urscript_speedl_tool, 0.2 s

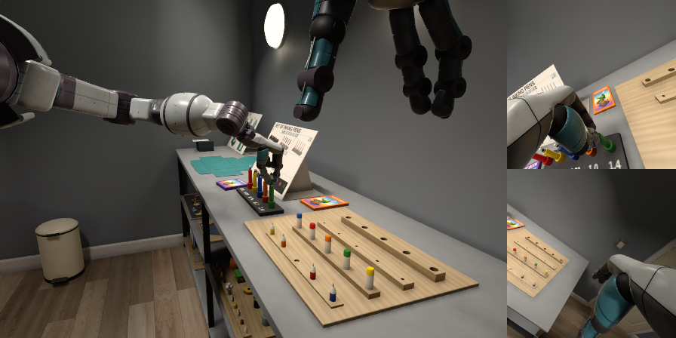R 115 9 314, 0 100 0, 93 0 37, 119, tips 21 -14 152, 30 130 154, 6 130 155. L 57 288 1070, 7 99 8, -84 10 -54, 0, tips 21 -42 153, 24 -69 155, 9 -56 79. Base. Camera 415, 0 23 97, 100 2 0

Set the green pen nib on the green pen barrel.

speedl(in_tool([0.000, 0.000, 0.000, 0.00, 0.00, 0.00]), a=5) # right
rq_move(0) # right
set_thumb([0.000, 0.000, 0.000]) # right
set_index([0.000, 0.000, 0.000]) # right
set_middle([0.000, 0.000, 0.000]) # right
speedl(in_tool([0.000, 0.001, 0.005, 0.00, 0.00, 0.00]), a=5) # left
rq_move(255) # left
set_thumb([-0.003, 0.017, 0.005]) # left
set_index([-0.004, -0.015, 0.004]) # left
set_middle([0.000, 0.000, 0.000]) # left
set_base([0.000, 0.000, 0.00])
